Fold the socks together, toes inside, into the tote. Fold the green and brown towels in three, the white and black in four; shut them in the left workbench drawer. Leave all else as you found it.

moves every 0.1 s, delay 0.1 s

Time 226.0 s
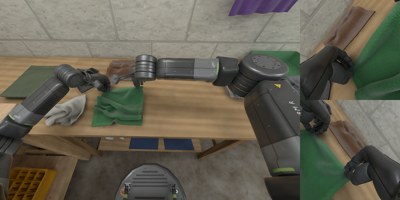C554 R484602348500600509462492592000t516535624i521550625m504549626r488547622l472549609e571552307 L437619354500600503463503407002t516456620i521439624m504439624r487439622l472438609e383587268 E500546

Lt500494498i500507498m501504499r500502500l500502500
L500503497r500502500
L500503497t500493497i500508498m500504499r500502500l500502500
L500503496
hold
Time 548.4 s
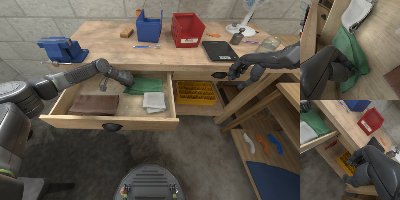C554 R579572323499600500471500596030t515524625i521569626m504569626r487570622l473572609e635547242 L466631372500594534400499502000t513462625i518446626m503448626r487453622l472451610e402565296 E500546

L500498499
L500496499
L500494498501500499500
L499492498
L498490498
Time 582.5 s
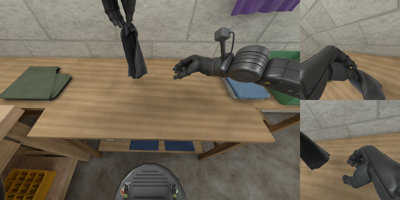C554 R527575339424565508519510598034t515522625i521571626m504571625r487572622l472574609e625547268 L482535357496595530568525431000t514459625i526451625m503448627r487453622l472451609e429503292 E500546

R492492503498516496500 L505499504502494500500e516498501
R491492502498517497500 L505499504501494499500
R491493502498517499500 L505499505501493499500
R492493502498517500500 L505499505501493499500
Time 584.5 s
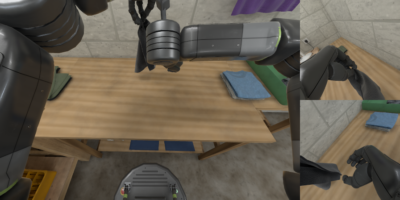C554 R512566348462567564593524529034t515522625i521571626m504571625r487572622l472574609e581528301 L493536368484593534591527468000t513459625i526451625m503448627r487453622l472451609e462511296 E500546

hold
hold
hold
hold
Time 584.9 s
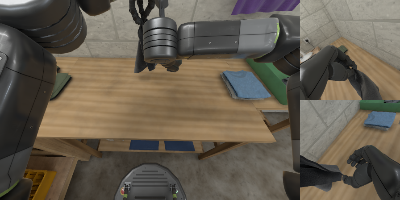C554 R511566348463567564593525527034t515522625i521571626m504571625r487572622l472574609e580527301 L493536368484593534591527469000t513459625i526451625m503448627r487453622l472451609e462511296 E500546

hold
hold
hold
hold
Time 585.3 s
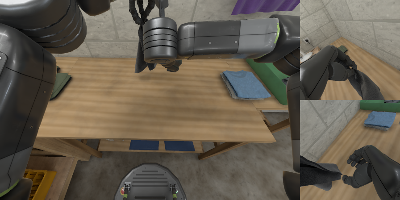C554 R511566348463567564593525527034t515522625i521571626m504571625r487572622l472574609e580527301 L493536368484593534591527469000t513459625i526451625m503448627r487453622l472451609e462511296 E500546

hold
hold
hold
hold
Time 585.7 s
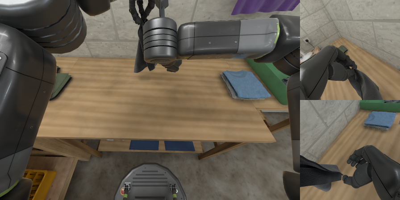C554 R511566348463567564593525527034t515522625i521571626m504571625r487572622l472574609e580527301 L493536368484593534591527469000t513459625i526451625m503448627r487453622l472451609e462511296 E500546

hold
hold
hold
hold
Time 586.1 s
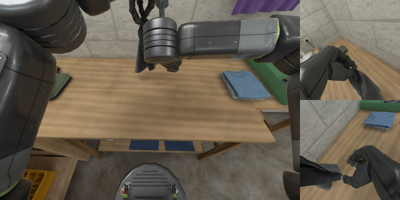C554 R511566348463567564593525527034t515522625i521571626m504571625r487572622l472574609e580527301 L493536368484593534591527469000t513459625i526451625m503448627r487453622l472451609e462511296 E500546

hold
hold
hold
hold
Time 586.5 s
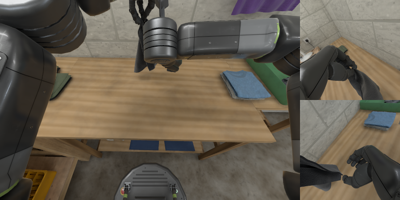C554 R511566348463567564593525527034t515522625i521571626m504571625r487572622l472574609e580527301 L493536368484593534591527469000t513459625i526451625m503448627r487453622l472451609e462511296 E500546

hold
hold
hold
hold
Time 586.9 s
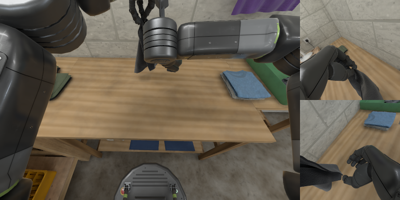C554 R511566348463567564593525527034t515522625i521571626m504571625r487572622l472574609e580527301 L493536368484593534591527469000t513459625i526451625m503448627r487453622l472451609e462511296 E500546

hold
hold
hold
hold
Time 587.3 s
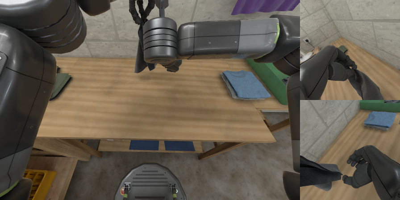C554 R511566348463567564593525527034t515522625i521571626m504571625r487572622l472574609e580527301 L493536368484593534591527469000t513459625i526451625m503448627r487453622l472451609e462511296 E500546

hold
hold
hold
R498501500
R496504502e497496500
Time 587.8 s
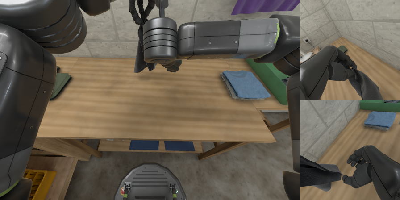C554 R511566348463567564593525527034t515522625i521571626m504571625r487572622l472574609e580527301 L493536368484593534591527469000t513459625i526451625m503448627r487453622l472451609e462511296 E500546

R495508504e494494500
R494510505e492496501
R495511506e494501502 L499498499
R495511506
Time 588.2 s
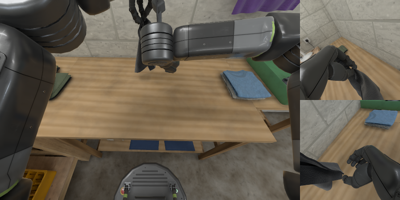C554 R510569350463567564593525527034t515522625i521571626m504571625r487572622l472574609e579525300 L493536368484593534591527469000t513459625i526451625m503448627r487453622l472451609e462511296 E500546

R496510507501500499500
R497510508
R498510508
R498509508
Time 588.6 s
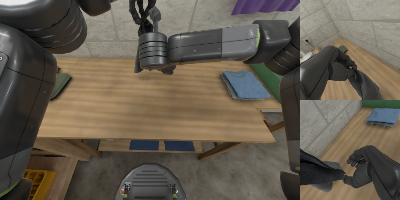C554 R509574353464567565593524527034t515522625i521571626m504571625r487572622l472574609e577528302 L493536368484593534591527469000t513459625i526451625m503448627r487453622l472451609e462511296 E500546

R499509510
R500508511
R501508511
R502506510
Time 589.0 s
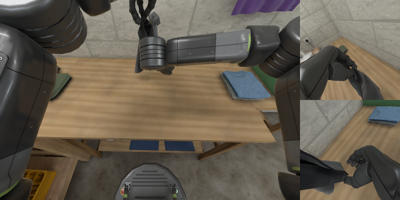C554 R509578357464567565593524527034t515522625i521571626m504571625r487572622l472574609e576530303 L493536368484593534591527469000t513459625i526451625m503448627r487453622l472451609e463511296 E500546

R505504508
R508501505
R511500503
R513500502
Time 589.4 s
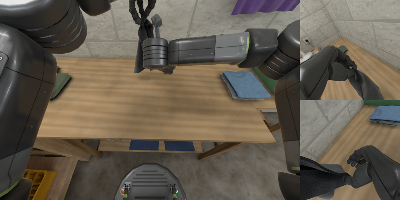C554 R511579360464567565593524527034t515522625i521571626m504571625r487572622l472574609e577532303 L493536368484593534591527469000t513459625i526451625m503448627r487453622l472451609e462511296 E500546

R512500502
R508500501
hold
hold
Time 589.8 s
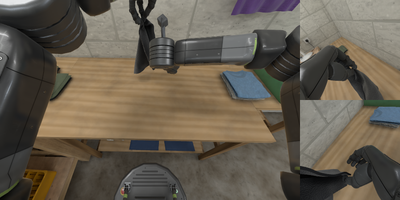C554 R515580361464567565593524527034t515522625i521571626m504571625r487572622l472574609e581532302 L493536368484593534591527469000t513459625i526451625m503448627r487453622l472451609e462511296 E500546

hold
hold
hold
hold
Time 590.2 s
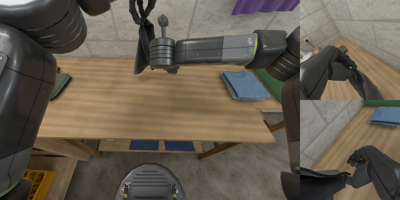C554 R515580361464567565593524527034t515522625i521571626m504571625r487572622l472574609e581532302 L493536368484593534591527469000t513459625i526451625m503448627r487453622l472451609e462511296 E500546

hold
hold
hold
hold
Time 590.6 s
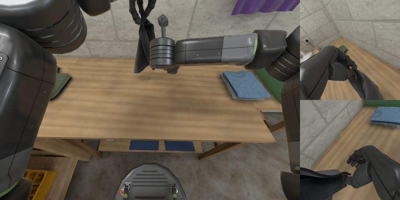C554 R515580361464567565593524527034t515522625i521571626m504571625r487572622l472574609e581532302 L493536368484593534591527469000t513459625i526451625m503448627r487453622l472451609e462511296 E500546

hold
hold
hold
hold
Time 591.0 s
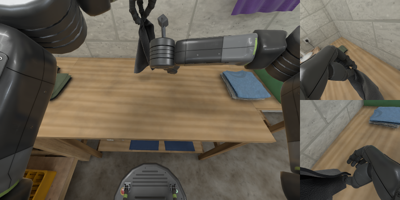C554 R515580361464567565593524527034t515522625i521571626m504571625r487572622l472574609e581532302 L493536368484593534591527469000t513459625i526451625m503448627r487453622l472451609e462511296 E500546

hold
hold
hold
hold
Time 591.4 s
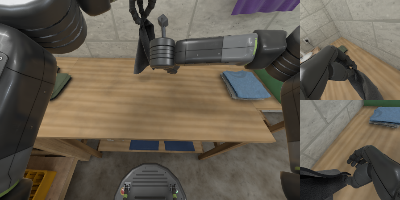C554 R515580361464567565593524527034t515522625i521571626m504571625r487572622l472574609e581532302 L493536368484593534591527469000t513459625i526451625m503448627r487453622l472451609e462511296 E500546

hold
hold
hold
hold
hold
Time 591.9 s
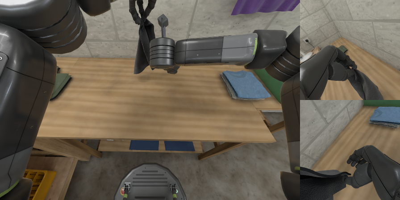C554 R515580361464567565593524527034t515522625i521571626m504571625r487572622l472574609e581532302 L493536368484593534591527469000t513459625i526451625m503448627r487453622l472451609e462511296 E500546

hold
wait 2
Rt500501500i500499500m500499500r500499500
Rt500506500i500494500m500495500r500494500l500495500
hold
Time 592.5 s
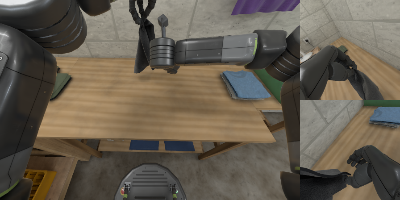C554 R515580361464567565593524527034t515522625i521571626m504571625r487572622l472574609e581532302 L493536368484593534591527469000t513459625i526451625m503448627r487453622l472451609e462511296 E500546

Rt500505500i500494500m500495500r500494500l500495500
Rt500505500i500494500m500495500r500494500l500495500
Rt500504500i500494500m500495500r500494500l500495500
Rt500504500i500494500m500495500r500494500l500495500
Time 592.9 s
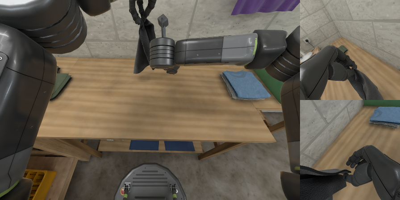C554 R515580361464567565593524527021t515529625i521564626m504565625r487565622l472568609e581532302 L493536368484593534591527469000t513459625i526451625m503448627r487453622l472451609e462511296 E500546

Rt500505500i500494500m500495500r500494500l500495500
Rt500505500i500494500m500495500r500494500l500495500
Rt500505500i500494500m500495500r500494500l500495500
Rt500505500i500493500m500494500r500494500l500494500
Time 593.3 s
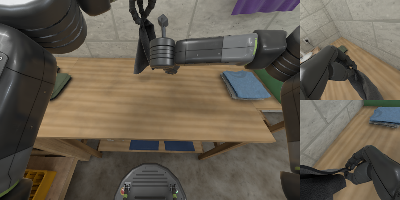C554 R515580361464567565593524527008t515534625i521557626m504559626r487557622l472561609e581532302 L493536368484593534591527469000t513459625i526451625m503448627r487453622l472451609e462511296 E500546

Rt500505500i500493499m500494500r500494500l500495500
Rt500506500i500493499m500494500r500494500l500494500
Rt500508499m500494499l501494500
Rt500507499i500496499m500498499l501494500
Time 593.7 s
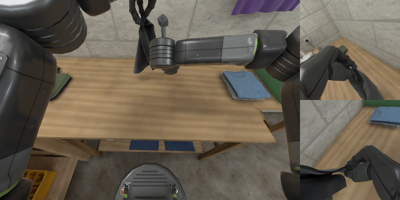C554 R515580361464567565593524527000t515537626i521552626m504552626r487550622l472555609e581532302 L493536368484593534591527469000t513459625i526451625m503448627r487453622l472451609e462511296 E500546

Rt501517494i499490496m500496497
Rt503527489i498484494m501493497
Rt504533484i497480491m501491495
Rm501492496
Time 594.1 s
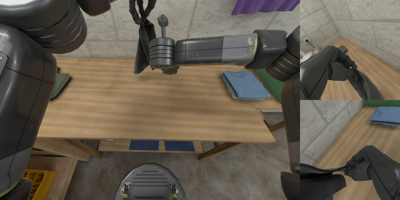C554 R515580361464567565593524527000t515540625i522552626m504550625r487547622l473549609e581532302 L493536368484593534591527469000t513459625i526451625m503448627r487453622l472451609e462511296 E500546

hold
R498499500
hold
hold
